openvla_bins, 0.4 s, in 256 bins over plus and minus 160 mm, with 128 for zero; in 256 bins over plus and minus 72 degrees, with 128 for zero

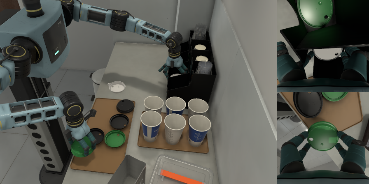R -219 203 895, 0 74 67, 79 41 -45, 70, tips 19 -44 131, 19 43 131, -19 43 131, -19 -43 131. L 201 -86 1265, 12 75 65, 91 17 -37, 112, tips 18 52 131, 19 -92 115, -19 -31 132, -19 59 131. Base. Camera 855, 0 -74 -67

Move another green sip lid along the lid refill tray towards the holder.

128 128 128 128 128 128 127 128 128 128 128 128 128 128 128 128 128 128 128 128 128 129 129 128 128 255 128 128 128 128 128 128 128 128 128 128 128 128 128 128 128
